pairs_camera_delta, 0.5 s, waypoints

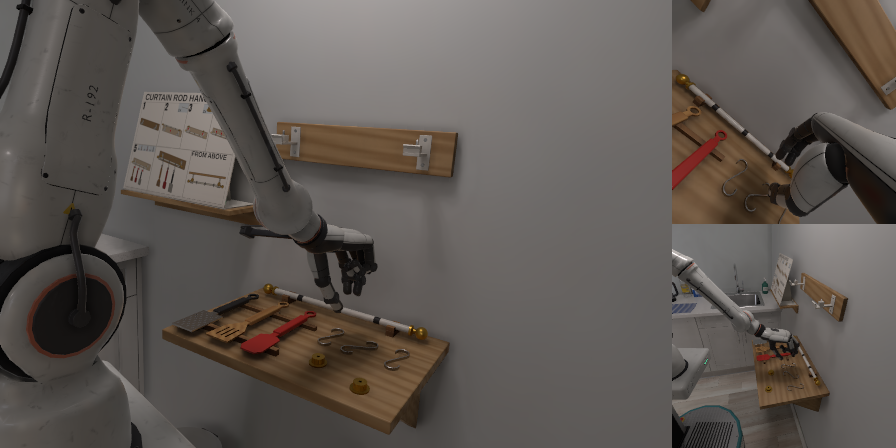R 18 149 914, 23 91 35, 49 -42 76, 42, tips 21 35 177, 33 98 178, 9 98 178, -14 57 94, -30 55 85. Base. Camera 448, 7 -98 -20

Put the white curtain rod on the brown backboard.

position x=-23 y=+26 z=+149 rotation rx=+17.3 ry=-3.4 rz=+0.9 thumb thumb_x=+0 thumb_y=+0 thumb_z=+0 index index_x=+0 index_y=-1 index_z=+0 middle middle_x=+0 middle_y=-1 middle_z=+0 ring ring_x=+0 ring_y=+0 ring_z=+0 little little_x=+0 little_y=+0 little_z=+0 | base forward=+0 left=+0 turn_left=+0.0
